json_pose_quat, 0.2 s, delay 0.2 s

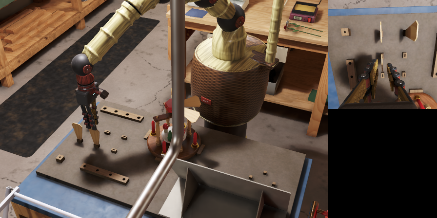R 755 -176 158, 0 1 -100, -96 -29 0, 22. Base. Camera 1538 907 1245, -59 -52 -62, -65 76 -3
{"arm": {"position": [0.755, -0.176, 0.158], "rotation": [0.002, -0.802, 0.597, 0.005], "gripper": 0.022}, "base": [0.000, 0.000, 0.000]}

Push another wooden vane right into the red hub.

{"arm": {"position": [0.755, -0.176, 0.131], "rotation": [0.001, -0.801, 0.599, 0.003]}}
